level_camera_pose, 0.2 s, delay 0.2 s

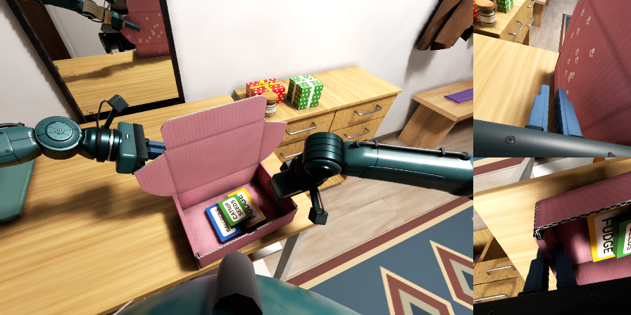R 115 454 321, -13 95 28, -92 -1 -39, 10. L -135 346 361, 81 48 33, 38 0 -93, 10. Base. Head 0 45. Camera 1313, 0 71 71, 100 0 0
R529613330487595528408499461010 L466587340581548533538500407010 B500500500 E500500

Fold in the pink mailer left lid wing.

R529614331488595529408499462005 L448589344581548533538500407048
